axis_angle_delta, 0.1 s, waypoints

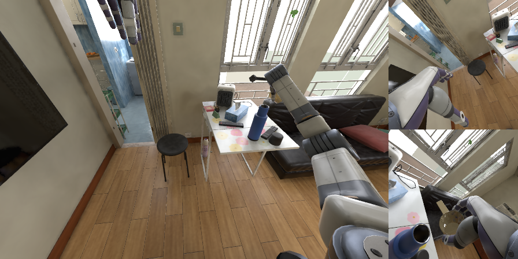R 658 -665 1073, 11 -43 -90, 57 -71 41, 50, tips 15 11 125, 21 77 126, 4 77 125, -13 71 121, -28 72 109. L 485 -7 1349, 0 0 -100, -100 0 0, 96, tips 15 12 123, 21 -106 124, 4 -106 125, -13 -107 122, -28 -104 102. Camera 133 -26 1357, 76 -24 -61, -30 -95 0

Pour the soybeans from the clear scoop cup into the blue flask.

right position: 0.2 5.2 1.4; rotation: 0.86 -0.51 0.00 13.6; gripper: 3.6; thumb: 0.0 1.4 -0.1; index: 0.0 -0.8 -0.1; middle: 0.0 -0.5 -0.1; ring: 0.0 -0.1 0.0; little: 0.0 0.1 0.0
left position: 0.0 0.1 0.0; rotation: -0.12 -0.06 -0.99 0.1
